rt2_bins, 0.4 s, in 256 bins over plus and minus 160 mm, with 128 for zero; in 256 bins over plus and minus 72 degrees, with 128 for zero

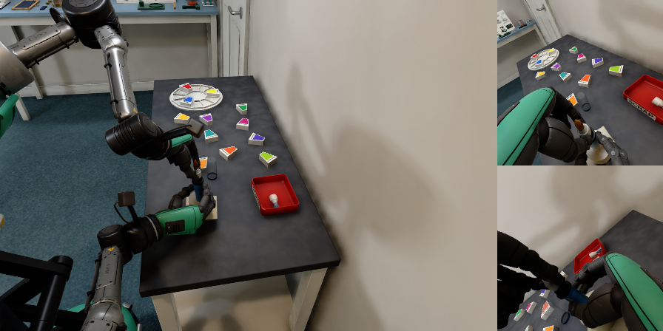R 480 162 879, 33 93 -14, 94 -34 -5, 16, tips 15 30 124, 25 60 126, 5 62 126, -10 43 55, -22 42 51. L 478 172 930, 31 -3 -95, -23 -97 -4, 5, tips 15 -31 124, 16 -59 125, 6 -44 71, -10 -40 63, -21 -39 56. Camera 485 -375 1409, 16 75 -65, 98 -17 4

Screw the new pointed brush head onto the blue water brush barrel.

0 128 128 128 128 128 128 252 128 128 128 128 128 128 128 128 128 128 128 128 128 128 128 130 128 128 130 130 49 255 128 128 128 128 130 128 128 128 126 128 128 126 128 128 126
